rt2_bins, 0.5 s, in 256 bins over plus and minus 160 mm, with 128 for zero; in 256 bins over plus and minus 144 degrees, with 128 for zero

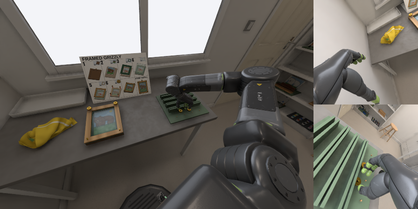R 371 -479 57, 0 0 -100, -36 -93 0, 31, tips 15 24 124, 24 69 125, 6 70 125, -10 40 66, -21 39 60. L 297 406 349, 0 0 -100, -100 0 0, 96, tips 15 12 123, 21 -106 124, 4 -106 125, -13 -107 122, -28 -104 102. Base. Head -36 41. Camera 109 -50 539, 55 -45 -71, -59 -81 6

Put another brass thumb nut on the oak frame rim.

0 129 128 116 128 128 128 172 128 128 128 128 128 128 128 128 128 128 128 128 128 128 128 128 128 128 128 128 128 0 128 128 128 128 128 128 128 128 128 128 128 128 128 128 128 128 128 128 128 128
